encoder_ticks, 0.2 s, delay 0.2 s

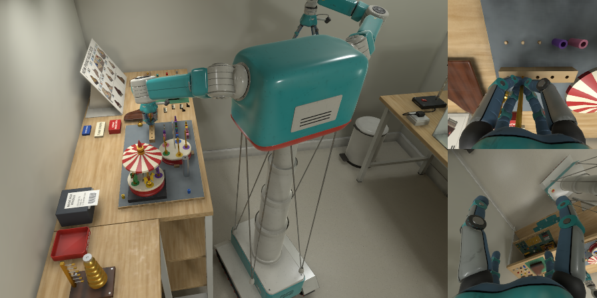R joints 69 75 -50 101 -83 102 132, 447 -370 380, 0 0 -100, 0 100 0, 126, tips 0 -73 123, 72 0 123, 0 72 123, -72 0 123. L joints 53 53 -71 61 -97 66 -133, 515 433 61, 0 1 -100, -87 -49 0, 1, tips 0 7 123, 8 0 123, 0 -7 124, -7 0 123. Torso joints 630. Base. Camera -811 673 1010, 68 -33 -65, -42 -91 2
2834,2906,1479,3194,1101,3214,3545,126,0,-73,123,72,0,123,0,72,123,-72,0,123,2646,2655,1245,2737,940,2802,530,1,0,7,123,8,0,123,0,-7,124,-7,0,123,630,0,0,2048

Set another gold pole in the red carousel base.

2834,2906,1480,3195,1101,3214,3546,126,0,-73,123,72,0,123,0,72,123,-72,0,123,2659,2763,1256,2930,947,2849,599,0,0,-2,118,-4,0,116,0,7,116,4,0,117,630,0,0,2048
